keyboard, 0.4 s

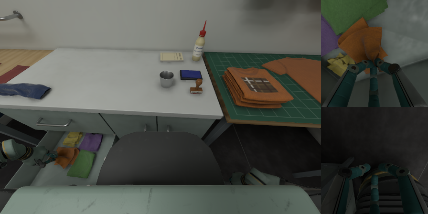R 419 782 36, 0 100 0, -50 0 -87, 24, tips 0 -20 147, 18 10 146, -17 10 147. L -651 701 161, 1 99 11, -5 11 -99, 2, tips 0 8 150, 4 -8 147, -6 -7 147. Base. Head 0 52. Camera 762, 0 79 62, 100 0 0

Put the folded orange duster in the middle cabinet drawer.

R> x1 L> d5 f9 w12 i1 z8
